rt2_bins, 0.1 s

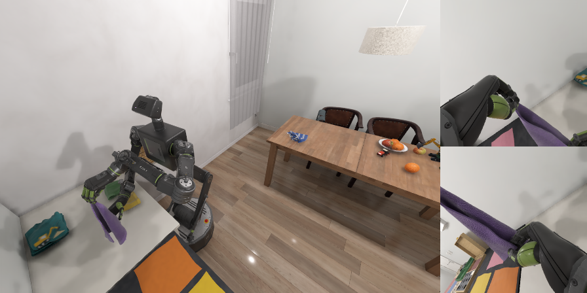R 463 76 953, 27 96 -9, 96 -27 0, 0, tips 16 43 122, 21 59 125, 4 57 124, -13 55 122, -28 57 110. L 496 104 1191, 46 -11 -88, -86 18 -47, 0, tips 15 -47 121, 21 -54 125, 4 -55 125, -12 -50 122, -27 -52 109. Base. Camera 559 836 1774, -67 -47 -58, -55 83 -4

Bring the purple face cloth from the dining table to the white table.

0 128 125 129 125 127 128 254 128 128 128 128 128 128 128 128 128 128 128 128 128 127 128 129 128 128 126 129 130 255 128 128 128 128 128 128 128 128 128 128 128 128 128 128 128 128 128 128
